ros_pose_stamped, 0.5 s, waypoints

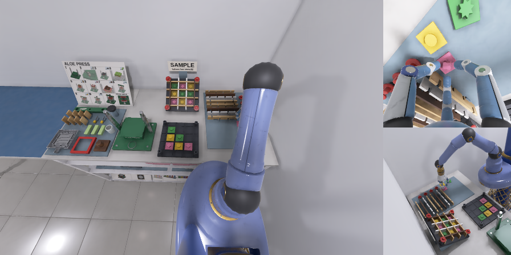R 515 -172 50, 0 -1 -100, -36 93 -1, 33, tips 0 -24 147, 21 12 146, -21 12 147. Base. Head 1 57. Camera 10 153 735, 54 1 -84, 2 -100 0
pose: {position: {x: 0.5147, y: -0.1717, z: 0.0500}, orientation: {x: -0.186, y: 0.983, z: -0.003, w: 0.000}}
gripper: {position: 0.0326}
thumb: {thumb_x: 0.0000, thumb_y: -0.0241, thumb_z: 0.1465}
index: {index_x: 0.0211, index_y: 0.0119, index_z: 0.1465}
middle: {middle_x: -0.0212, middle_y: 0.0122, middle_z: 0.1470}
base: {forward: 0.0000, left: 0.0000, turn_left: 0.000}
head: {pan: 0.024, tilt: 0.994}

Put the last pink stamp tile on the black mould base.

pose: {position: {x: 0.5160, y: -0.1705, z: 0.0293}, orientation: {x: -0.186, y: 0.983, z: -0.003, w: 0.000}}
gripper: {position: 0.0322}
thumb: {thumb_x: 0.0000, thumb_y: -0.0242, thumb_z: 0.1465}
index: {index_x: 0.0213, index_y: 0.0119, index_z: 0.1465}
middle: {middle_x: -0.0213, middle_y: 0.0124, middle_z: 0.1469}
base: {forward: 0.0001, left: -0.0001, turn_left: 0.000}
